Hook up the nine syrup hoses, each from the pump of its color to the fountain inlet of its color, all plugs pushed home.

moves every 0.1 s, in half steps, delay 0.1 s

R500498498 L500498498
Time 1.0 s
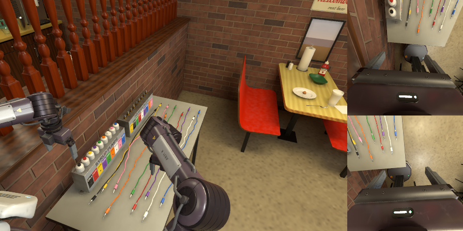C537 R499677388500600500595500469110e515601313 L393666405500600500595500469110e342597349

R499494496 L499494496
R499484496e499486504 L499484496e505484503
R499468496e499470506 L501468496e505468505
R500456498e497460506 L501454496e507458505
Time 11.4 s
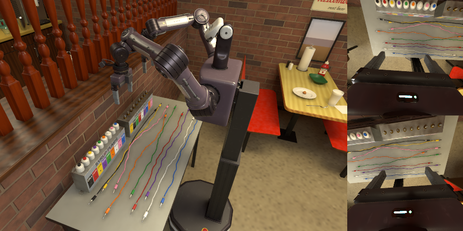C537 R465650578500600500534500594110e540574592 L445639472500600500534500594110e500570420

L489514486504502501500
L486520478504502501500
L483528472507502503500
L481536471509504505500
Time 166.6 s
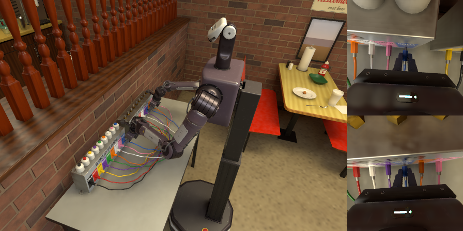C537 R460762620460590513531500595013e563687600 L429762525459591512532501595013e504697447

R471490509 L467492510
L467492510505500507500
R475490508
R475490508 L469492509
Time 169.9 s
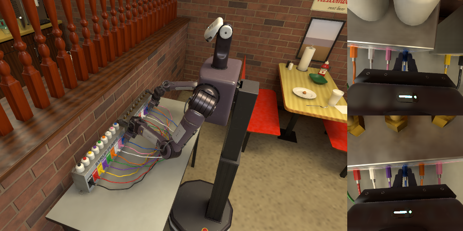C537 R458762620460591513531500595013e563687601 L426761526459590514531500595013e504697447

hold
hold
hold
R502494498 L504494497
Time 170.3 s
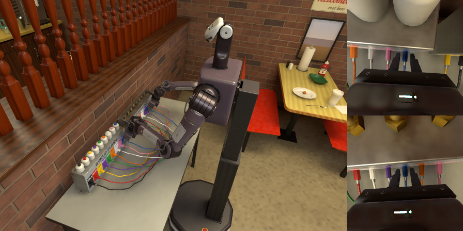C537 R458762620460591513531500595027e563687600 L426761526459590513531500595027e503697447

R504472497 L505474495
R508446497500500500540 L511448492500500500540
R515422493503500506540e523490516 L529428489500500500540
R525408490504500510540e540488522 L546418484500500500540
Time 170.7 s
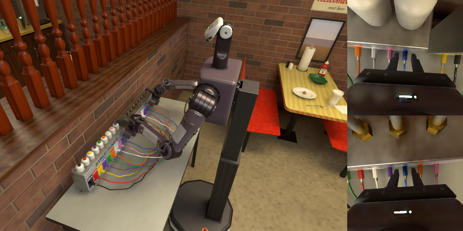C537 R458756620460591513531500595041e564687601 L427756525459590514531500595041e505698446

R536402486504500512540 L563420477500500500540
R544404485504500513540 L575426473500500500540
R552414481504500513500 L581440472
R556428481504500512500 L579454473
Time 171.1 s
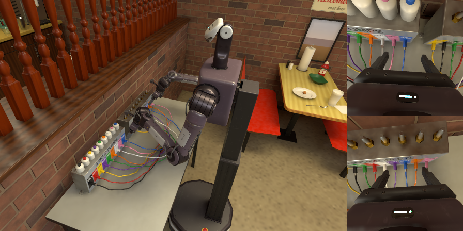C537 R466736618452586516531500595099e576684606 L440738521459590514532500595099e514701440

R550452482502500512500 L563472477
R538474486502498512500 L546486482
R521490490 L525496490
hold
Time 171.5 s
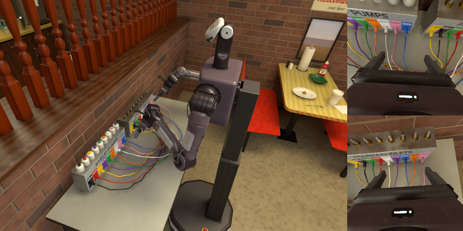C537 R476724614444581518531500595110e591680607 L454731516459590514532500595110e521702433

R500500498
hold
hold
hold
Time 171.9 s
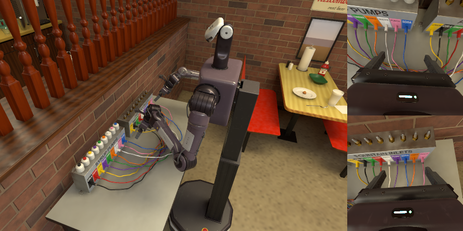C537 R477724614444581518531500595110e592679607 L455732516459590514531500595110e521702433

R505498495 L504498497
R505498495 L504498497
R503496495
hold
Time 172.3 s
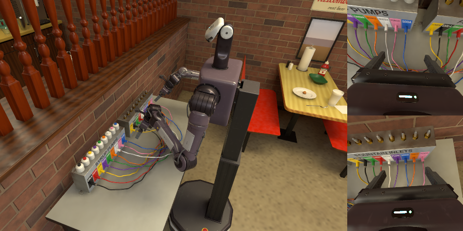C537 R477724614444581518531500595110e593679607 L455731516459590514531500595110e521702433

L501500496
hold
hold
hold
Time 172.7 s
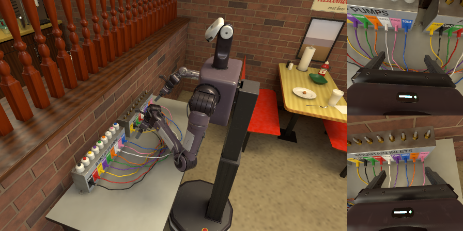C537 R477724614444581518531500595110e593679607 L455731516459590514531500595110e522702432

hold
hold
hold
hold
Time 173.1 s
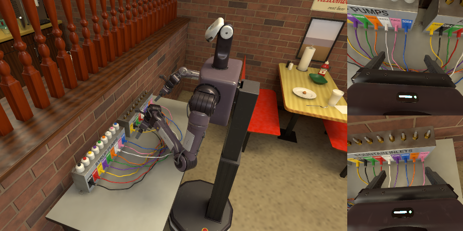C537 R477724614444581518531500595110e593679607 L455731516459590514531500595110e522702432

hold
hold
hold
hold
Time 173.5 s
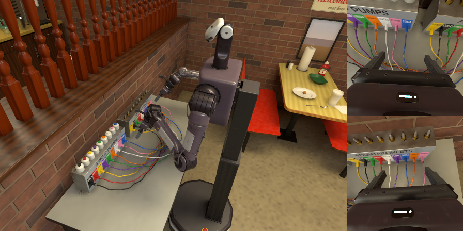C537 R477724614444581518531500595110e593679607 L455731516459590514531500595110e522702432

done
